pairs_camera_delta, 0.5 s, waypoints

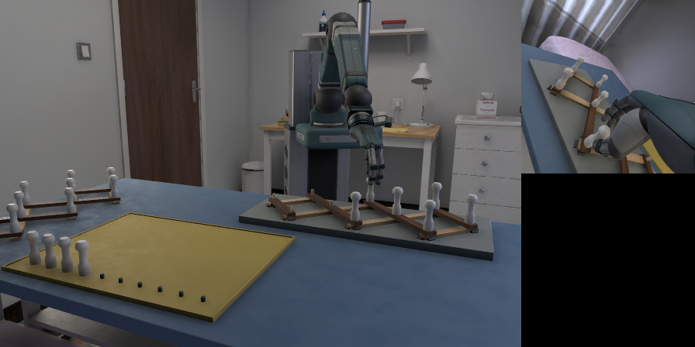R 273 12 1093, 0 100 5, -1 5 -100, 33, tips 15 23 124, 24 71 125, 6 71 125. Base. Camera 1127, -1 -98 -22

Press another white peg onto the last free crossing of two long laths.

position x=+67 y=-21 z=-60 rotation rx=-5.4 ry=-5.0 rz=-1.3 grip=+1 thumb thumb_x=+0 thumb_y=-1 thumb_z=+1 index index_x=+0 index_y=+0 index_z=+0 middle middle_x=+0 middle_y=+0 middle_z=+0 | base forward=+0 left=+0 turn_left=+0.0
